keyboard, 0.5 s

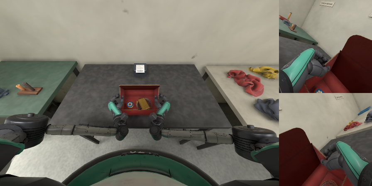R 113 472 344, -29 21 94, 91 -24 33, 2, tips 17 38 124, 23 57 125, 7 52 124, -10 43 56, -22 42 50. L -118 473 344, 30 21 93, 91 24 -34, 0, tips 18 -39 124, 24 -54 126, 5 -50 124, -10 -43 55, -22 -42 51. Base. Head 1 50. Camera 605, 0 79 62, 100 0 0

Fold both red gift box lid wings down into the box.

R> d16 r12 s36 z31 thumb -1 -17 1 index 0 17 0 middle 0 20 1 ring 0 -3 5 little 0 -2 5 L> thumb -1 0 0
